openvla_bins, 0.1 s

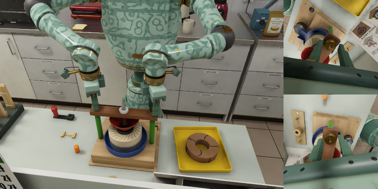R -175 32 826, 1 79 62, -25 -60 76, 39. L 43 50 804, 0 79 62, 26 60 -76, 39. Base. Camera 790, 0 -79 -62

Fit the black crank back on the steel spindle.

125 119 126 127 121 124 90 128 119 125 128 120 122 91 128 128 128
